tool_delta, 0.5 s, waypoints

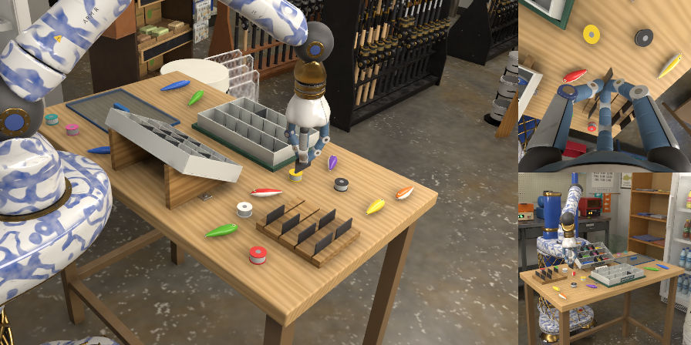R 131 541 932, 5 100 7, 73 1 -68, 0, tips 0 -9 146, 7 4 145, -5 4 146. Base. Camera 647, 3 53 85, 100 -6 0

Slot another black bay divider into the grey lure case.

R621338511500500501500t500510494i488492492m512492492 B500500500
